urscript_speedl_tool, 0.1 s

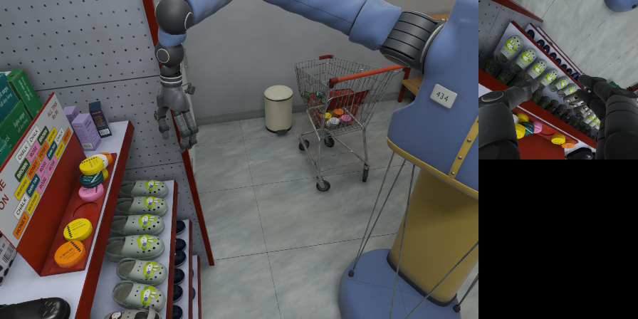R -246 578 806, -13 98 -12, 74 2 -67, 73, tips 0 -49 177, 15 46 178, -15 47 177. Base. Camera 1764, -5 64 77, 100 8 0

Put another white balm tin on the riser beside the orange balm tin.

speedl(in_tool([0.217, 0.105, 0.060, -0.01, -0.07, -0.02]), a=5)
rq_move(133)
set_thumb([0.000, 0.000, 0.000])
set_index([0.000, 0.000, 0.000])
set_middle([0.000, 0.000, 0.000])
set_base([0.000, 0.000, 0.00])
